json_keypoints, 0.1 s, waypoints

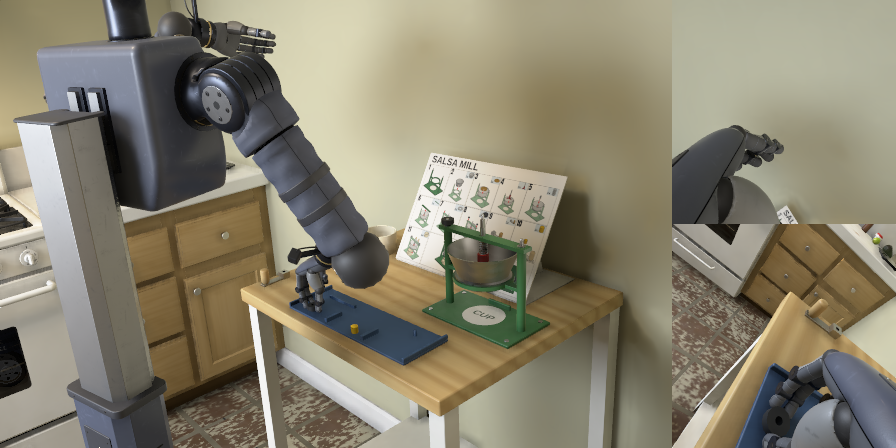R 370 -64 21, 0 0 -100, 28 96 0, 21, tips 15 26 125, 24 63 126, 6 61 126, -10 41 66, -22 39 59. L 516 115 610, 59 -79 -19, -77 -62 16, 96, tips 15 12 123, 21 -106 124, 4 -106 125, -13 -107 122, -28 -104 102. Base. Camera -670 -989 693, 74 59 -33, 60 -80 -8
{"right": {"points": [370.0, -63.7, 141.1, 364.2, -83.8, 21.1, 375.7, -44.5, 21.0], "thumb": [14.7, 25.8, 124.7], "index": [23.9, 62.6, 125.6], "middle": [6.3, 61.0, 125.7], "ring": [-9.8, 40.5, 66.2], "little": [-21.5, 38.8, 59.3]}, "left": {"points": [445.4, 209.8, 632.6, 471.3, 79.8, 619.3, 560.8, 151.2, 600.8], "thumb": [15.0, 12.0, 123.1], "index": [21.1, -105.7, 124.2], "middle": [4.0, -106.2, 125.3], "ring": [-12.6, -106.9, 121.5], "little": [-28.2, -104.4, 102.2]}, "base": [0.0, 0.0, 0.000]}

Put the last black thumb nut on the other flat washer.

{"right": {"points": [370.8, -64.9, 144.7, 366.3, -76.4, 24.7, 373.5, -52.7, 24.7], "thumb": [16.3, 40.0, 121.0], "index": [23.2, 58.8, 123.8], "middle": [5.7, 53.9, 123.1], "ring": [-9.8, 40.5, 63.7], "little": [-20.5, 39.8, 57.4]}, "left": {"points": [445.3, 210.1, 633.1, 471.2, 80.0, 619.8, 560.7, 151.4, 601.4]}, "base": [0.0, 0.0, 0.001]}
